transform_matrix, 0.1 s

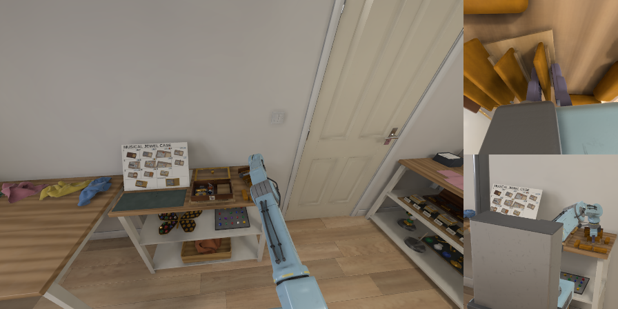R 801 -57 825, 9 -5 -99, -97 -22 -7, 16. Base. Camera 30 175 1535, 85 -8 -52, -10 -100 0
matrix: 0.214 -0.973 0.086 0.801 -0.974 -0.219 -0.054 -0.057 0.071 -0.073 -0.995 0.825; gripper: 0.016
base: 0.000 0.000 0.000

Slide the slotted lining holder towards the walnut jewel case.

matrix: 0.354 -0.934 0.051 0.793 -0.934 -0.356 -0.042 -0.070 0.057 -0.033 -0.998 0.825; gripper: 0.012
